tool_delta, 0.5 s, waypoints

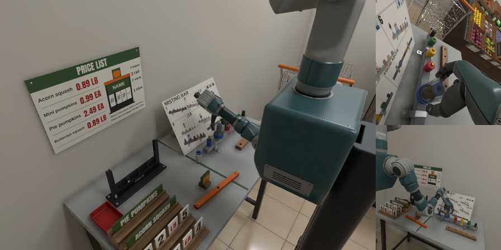R 167 709 1022, 1 100 0, 84 -1 54, 64, tips 15 7 124, 24 86 125, 6 86 125, -10 40 66, -21 39 59. Base. Camera 833, 0 57 82, 100 0 0

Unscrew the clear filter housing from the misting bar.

R500500500500501501483t500508500i500490500m500490500r500500500l500500500 B500500500
